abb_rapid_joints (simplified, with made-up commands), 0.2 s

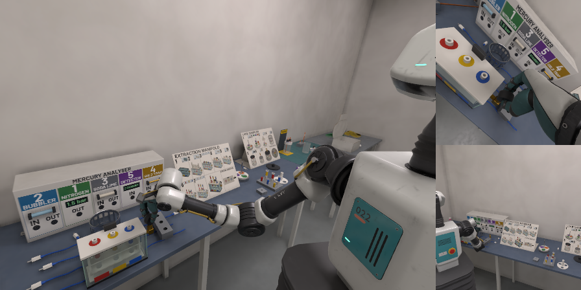R joints 22 25 93 -1 -88 43, 509 -450 145, 0 1 -100, 68 -73 -1, 14, tips 14 31 124, 23 59 126, 7 60 125, -10 41 57, -22 40 52. Torso joints 441. Base. Camera 398 223 685, -19 -93 -33, -98 17 7
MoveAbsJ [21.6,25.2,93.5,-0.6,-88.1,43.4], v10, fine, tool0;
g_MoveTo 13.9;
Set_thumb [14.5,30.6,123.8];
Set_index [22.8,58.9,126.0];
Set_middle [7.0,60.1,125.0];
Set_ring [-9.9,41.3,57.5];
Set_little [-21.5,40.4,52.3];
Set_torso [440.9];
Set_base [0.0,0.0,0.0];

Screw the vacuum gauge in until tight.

MoveAbsJ [29.3,17.3,82.4,-19.5,-97.6,63.7], v400, fine, tool0;
g_MoveTo 0.4;
Set_thumb [19.0,61.8,110.2];
Set_index [20.0,39.6,118.0];
Set_middle [5.2,43.6,116.8];
Set_ring [-9.9,42.2,55.6];
Set_little [-21.3,40.9,51.8];
